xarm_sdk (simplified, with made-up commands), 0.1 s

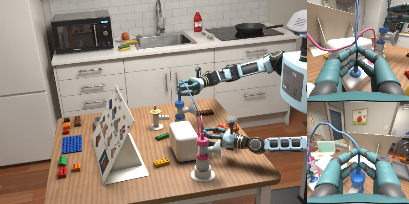R 671 -14 230, 85 52 2, 52 -85 5, 0, tips 18 -6 132, 19 10 132, -19 10 130, -19 -7 130. L 613 219 104, 78 -63 2, -63 -78 3, 0, tips 19 6 133, 19 -10 133, -19 -13 131, -19 5 131. Base. Camera 995 1586 880, -11 -91 -40, -99 14 -6
right.set_servo_cartesian([670.8, -13.5, 230.3, 71.4, -86.9, 140.1])
right.set_gripper_position(0)
right.move_thumb(18.1, -6.2, 132.0)
right.move_index(18.6, 9.9, 131.9)
right.move_middle(-18.6, 10.4, 129.9)
right.move_ring(-18.6, -7.4, 129.6)
left.set_servo_cartesian([612.6, 219.3, 104.2, 58.8, -87.7, 82.4])
left.set_gripper_position(0)
left.move_thumb(18.8, 5.7, 132.9)
left.move_index(18.6, -10.4, 132.7)
left.move_middle(-18.6, -12.7, 130.7)
left.move_ring(-18.6, 5.1, 131.2)
base.move(0.0, 0.0, 0.0)

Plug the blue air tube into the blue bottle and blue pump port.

right.set_servo_cartesian([672.1, -13.5, 227.7, 75.6, -87.1, 135.8])
right.move_thumb(18.6, 10.3, 123.0)
right.move_index(18.6, -14.2, 118.9)
right.move_middle(-18.6, -7.6, 120.8)
right.move_ring(-18.6, 9.6, 120.6)
left.set_servo_cartesian([613.7, 220.0, 100.4, 66.8, -87.7, 74.5])
left.set_gripper_position(4)
left.move_thumb(18.8, -12.8, 122.9)
left.move_index(18.6, 14.6, 118.7)
left.move_middle(-18.6, 7.3, 121.2)
left.move_ring(-18.6, -14.9, 119.2)
base.move(-0.1, -0.2, 0.0)
